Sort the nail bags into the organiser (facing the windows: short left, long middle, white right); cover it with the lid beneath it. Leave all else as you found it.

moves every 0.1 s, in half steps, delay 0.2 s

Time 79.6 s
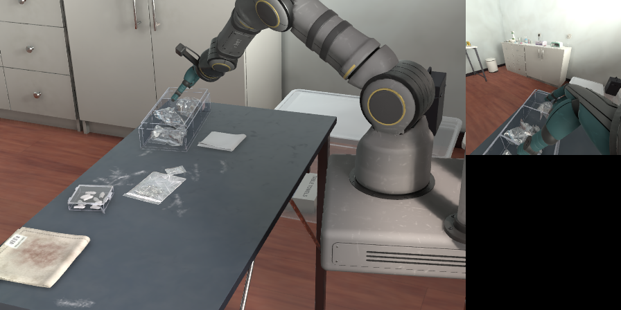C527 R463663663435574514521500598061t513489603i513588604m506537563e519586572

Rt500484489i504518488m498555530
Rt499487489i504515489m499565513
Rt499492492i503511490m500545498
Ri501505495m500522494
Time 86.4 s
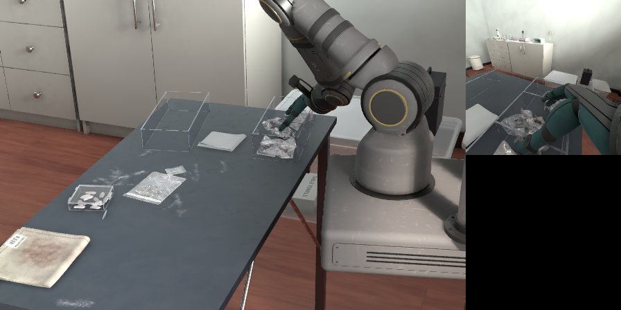C527 R526676645436575519528500596075t514492604i518580605m503580606e521583571

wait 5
Rt499515503i499486501m500494500
Rt500503501i500497501m500499500
Rt500499500i500501500m500501500
Ri500501500m500501500
Rt501500500i500501500m500502500
Rt501500500i500501500m500502500
Rt500497498i500508498m500508499
Rt499493496i500512496m500510498
Rt499495497
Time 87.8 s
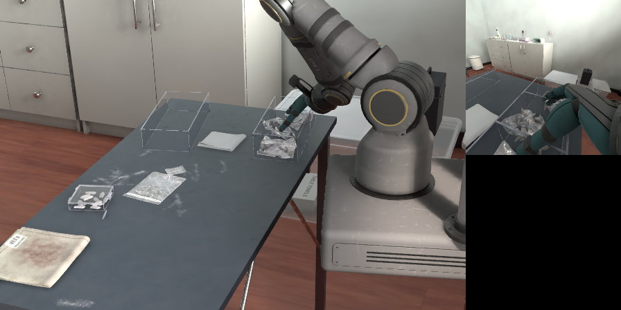C527 R526676645436575519528500596081t514488603i518584605m503584606e521583571

Rt500499499i500504498m500504498
Rt501502501
hold
Ri500499501
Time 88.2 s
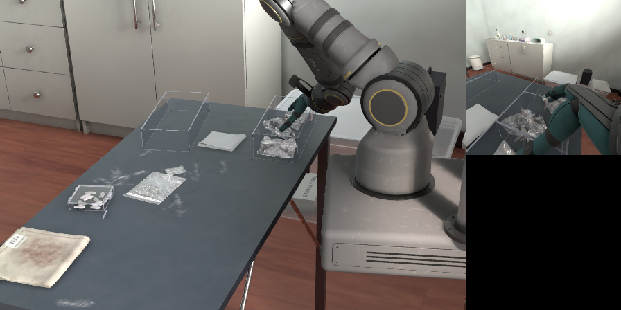C527 R526676645436575519528500596081t513483600i518594601m503593604e521583571

hold
Rt499500500
hold
hold
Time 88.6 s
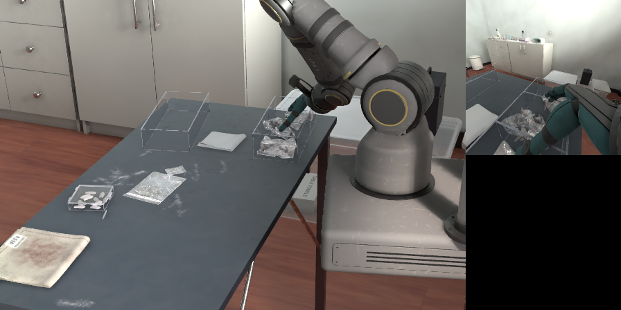C527 R526676645436575519528500596081t514485601i518593602m503593603e521583571

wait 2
R497488499t500503502i500495502m500497502
R497472499t500509503i500490503m500492502
R497446499t500513503i500488503m500488502
R494424502502496499500t500511502m500489501
R477414508504480492500i500490500m500488500
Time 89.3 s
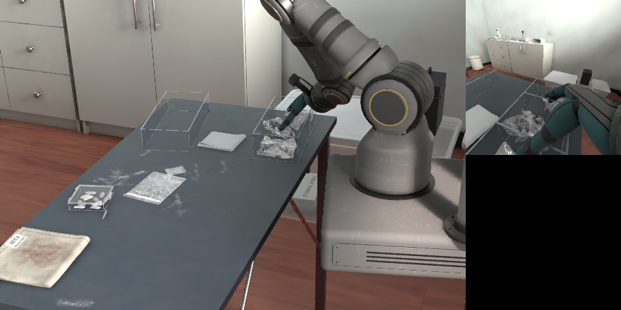C527 R526673645436574519528500596080t513493604i518584605m503586605e522580569

R455418515511462483500t500503500i500489500m500501500
R430438525516440473500t500507500i500490500
R413460531521424467500t500512500i500489500
R401478534523414463500t499512500i500496500
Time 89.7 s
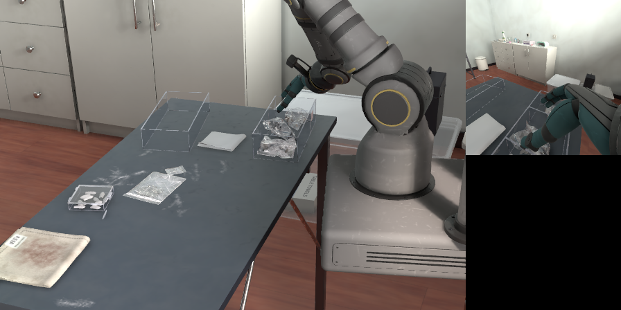C527 R521661647439578513513494599063t513501605i518571606m503581605e527572564

R396488535524410460500t500511500i500495500
R392494533524410460500t500502500i500497499m500497500
R392498533524410460500t501509499i500490498m500492500
R396504531523412463500t500502500i500499500m500496500
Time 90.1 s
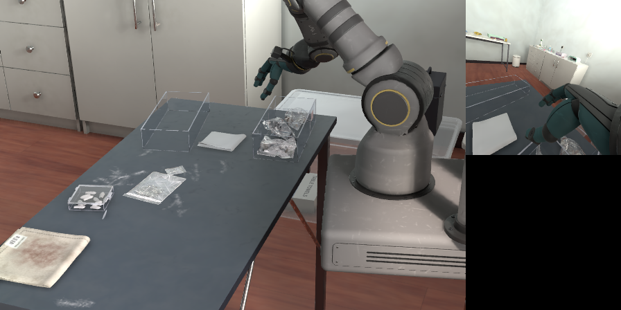C527 R508658651451587499471485595049t513513605i518565606m503583605e524577567

R400508530522416464500m500493500
R405510527521420467500m500490500
R411512525520426468500m500488500
R419512522519432471500t500504500i500498500m501500500
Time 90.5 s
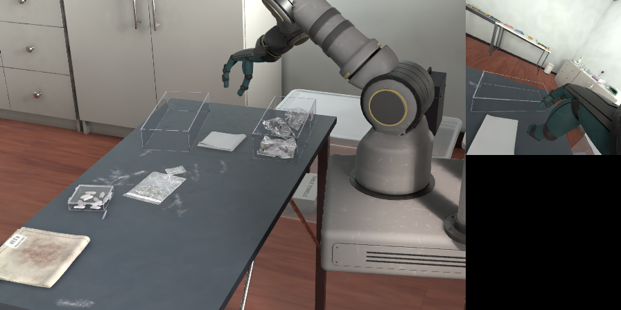C527 R492659656473596492429485569041t513515605i518562605m503575605e521587574

R425514521518438473500t501515497i500491498m500499499
R433520518516444477500t500499500i500501500m500496500
R442530514514452481500
R458540509510466486500t499492501
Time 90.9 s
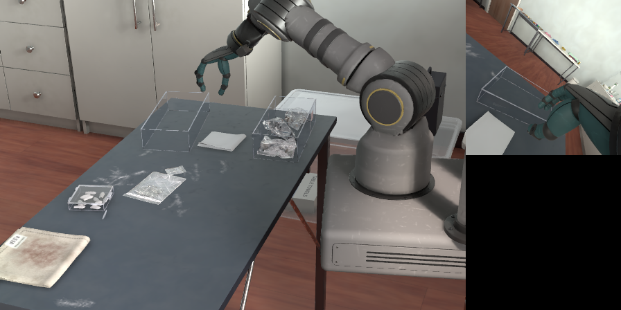C527 R480661660491600495407494537028t513523604i518558605m503569605e520597581

R474542505506478491500m500498500
R487532502
hold
hold
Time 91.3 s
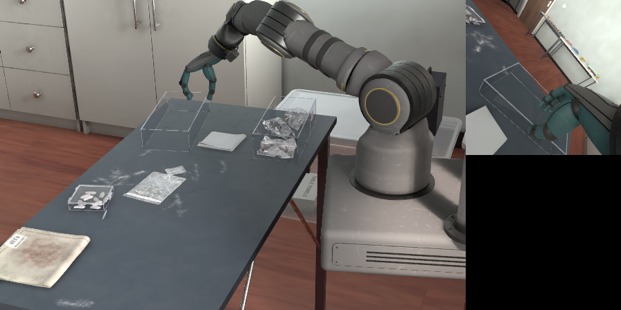C527 R474667661500600499402500519036t513515605i518563605m503564605e521606586

hold
hold
R503514501t500503500i500497500m500497500
R504528502t500505500i500495500m500495500
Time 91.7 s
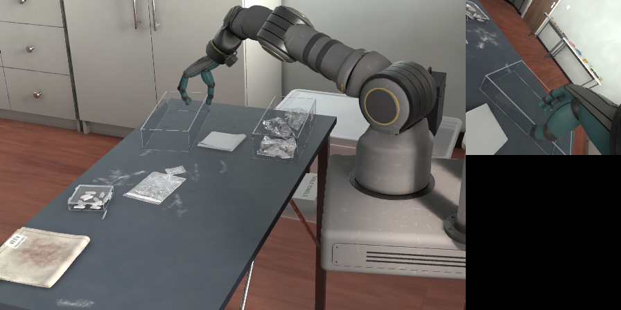C527 R474669661500600500402500518036t513515605i518563605m503564605e521606586

R506542501t500505500i500495500m500495500e495526503
R503548501t500505500i500495500m500495500e496530505
R500550500t500504500i500494500m500495500
R500546500t500504500i500494500m500495500
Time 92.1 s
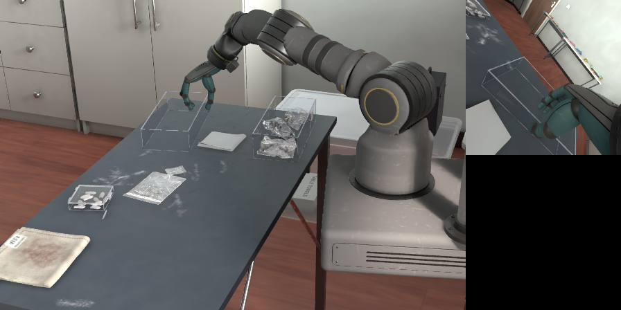C527 R474675661500600500402500518024t513521605i518557605m503558605e521609587

R500532500t500504500i500494500m500495500
Rt500504500i500494500m500495500
Rt500505500i500494500m500494500
Rt500505500i500494500m500494500
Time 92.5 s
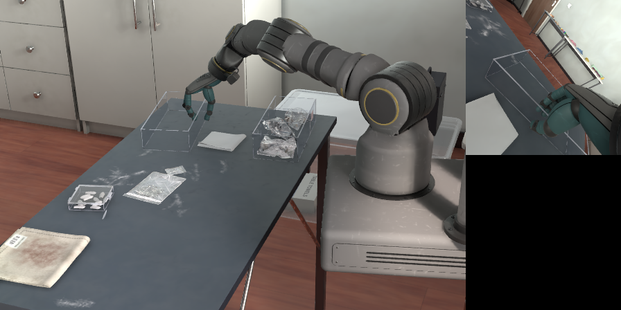C527 R474680662500600500402500518014t513525605i518551606m503552606e521612587

Rt500505500i500494500m500494500
Rt500505500i500499500m500494500
Rt500505500i500500499m500495500
Rt500505499
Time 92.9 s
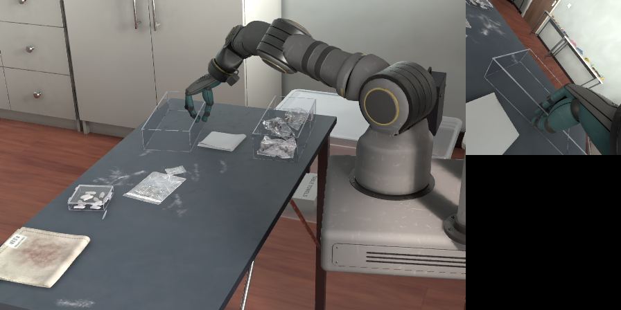C527 R474680662500600500402500518002t513531605i518545606m503545606e521612587

R500500500t500505498i499495498m500497498
Rt501514494i499489496m501494496
Rt502522490i499484494m501491495
Rt503523489i499485493m501491495
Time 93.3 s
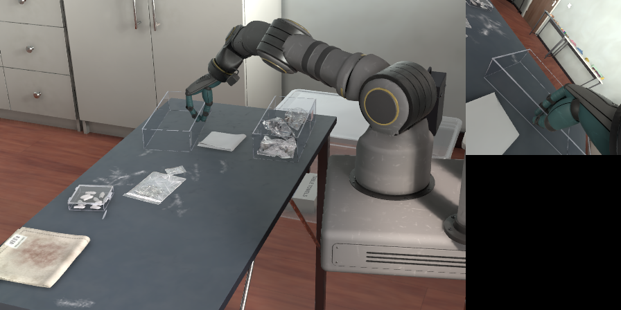C527 R474680662500600500402500518000t513532604i517543605m503544606e521613587

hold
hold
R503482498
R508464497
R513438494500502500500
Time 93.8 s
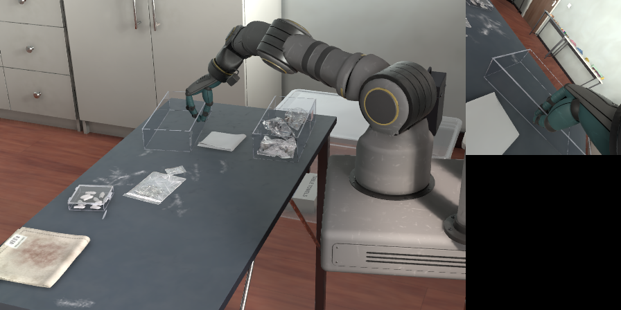C527 R474680662500600500402500518000t513533604i516542605m505543605e521612587

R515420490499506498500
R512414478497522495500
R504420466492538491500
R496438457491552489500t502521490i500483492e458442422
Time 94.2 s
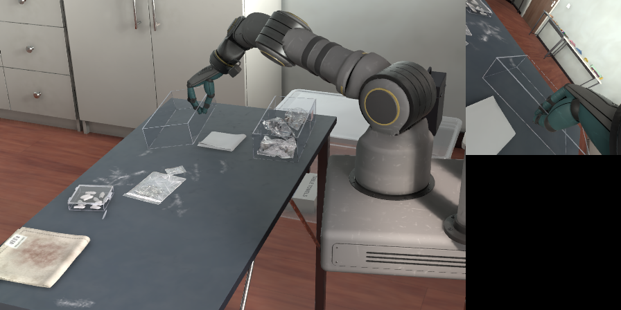C527 R476670660501600499402501521000t513534604i517544605m505543605e520604584

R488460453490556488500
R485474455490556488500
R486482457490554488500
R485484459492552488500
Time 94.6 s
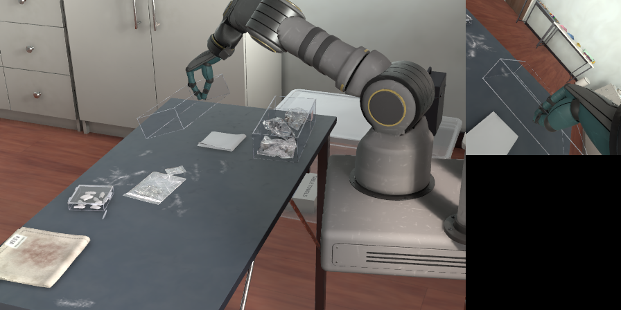C527 R476662654505600494410507543000t514534604i516544605m505543605e513597572

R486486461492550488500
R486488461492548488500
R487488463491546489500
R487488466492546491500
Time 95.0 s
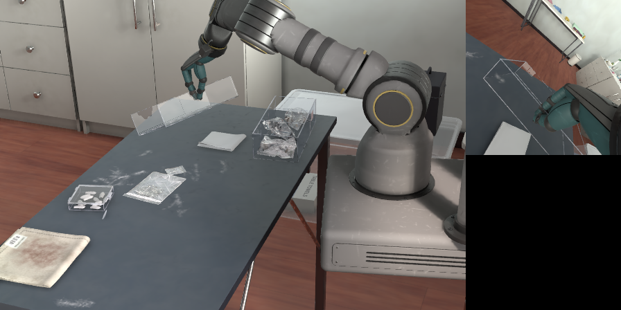C527 R474660648509599487426515566000t514534604i516544605m505543605e509595563

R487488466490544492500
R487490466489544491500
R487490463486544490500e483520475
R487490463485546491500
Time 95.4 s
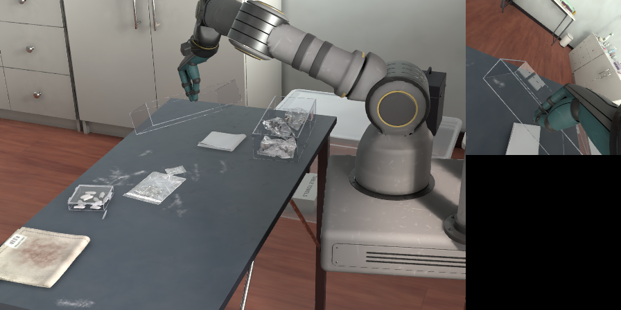C527 R472658642510597480445522581000t514534604i516544605m505543605e507596557

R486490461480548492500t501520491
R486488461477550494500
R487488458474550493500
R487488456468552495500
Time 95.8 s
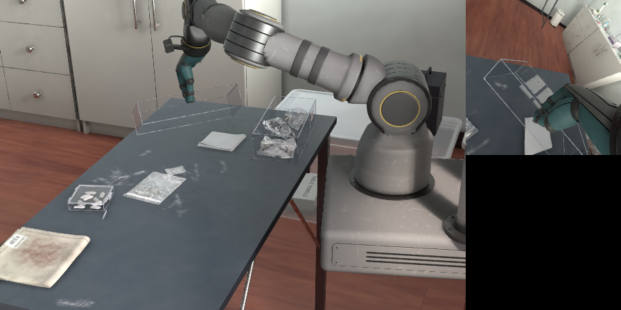C527 R470657636508595469468532589000t514534604i516544605m505543605e505599555

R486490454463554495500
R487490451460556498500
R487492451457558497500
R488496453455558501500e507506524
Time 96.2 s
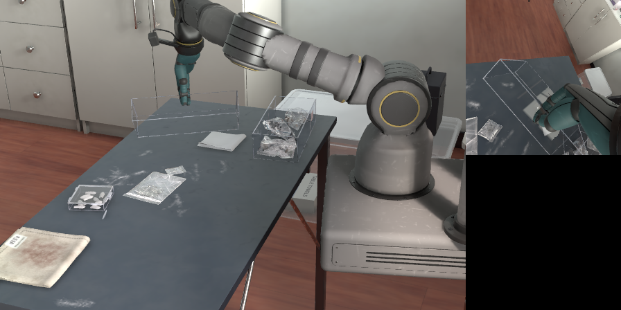C527 R467655628500588452494548588000t514534604i516544605m505543605e505600557

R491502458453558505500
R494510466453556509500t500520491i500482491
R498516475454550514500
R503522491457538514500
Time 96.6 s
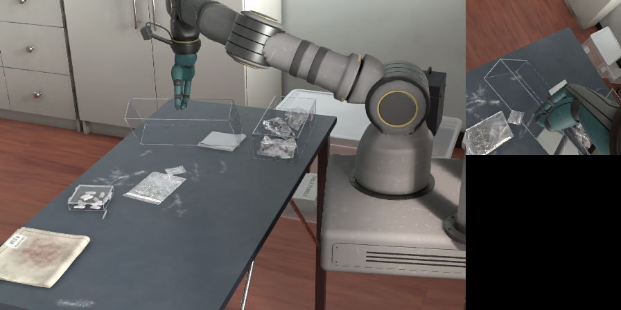C527 R465655620481574436518567572000t514534604i516544605m505543605e506600561

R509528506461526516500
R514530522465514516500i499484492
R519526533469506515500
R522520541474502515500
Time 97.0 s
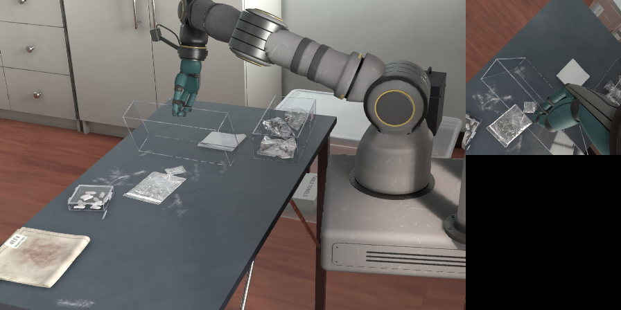C527 R465658618462556426526583550000t513534604i517543605m505543605e509602568

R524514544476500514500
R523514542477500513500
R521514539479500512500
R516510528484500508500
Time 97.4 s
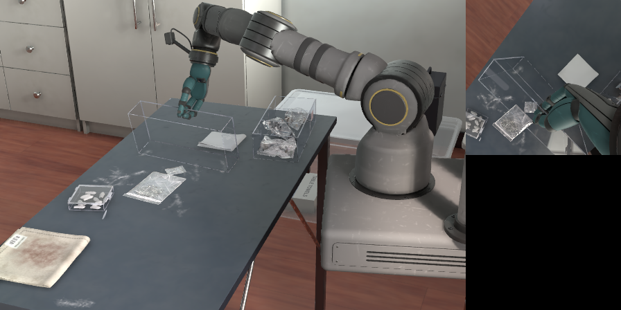C527 R468660624457542420519591537000t513533604i518542605m505543605e515608581

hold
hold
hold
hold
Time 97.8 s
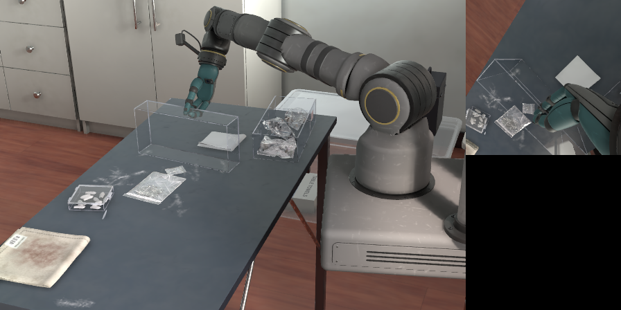C527 R470661628456532416515595529000t513533604i518542605m505543605e521613587

hold
Rt500511496i499492497m499496498
Rt500501500i500499500m500499500
Rt500499500i500501500m500501500
Rt500499500i500501500m500502500
Rt500499499i500502499m501502499
Rt500498500i500503500m501503500
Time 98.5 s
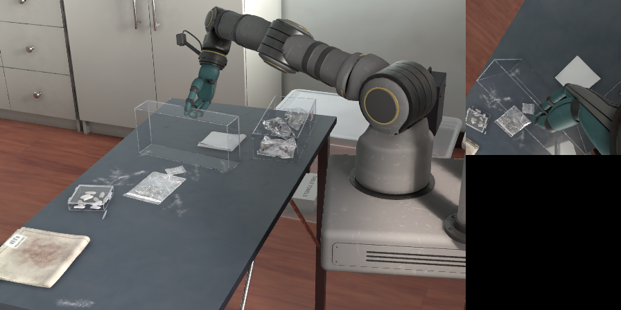C527 R470661629456532416515595528001t513531605i518544605m505544606e521613588

Rt500492500i500510500m500510500
Rt500485499i500515500m499513500
Rt500482500i500518500m499517500
Rt500482500i500519500m499515500
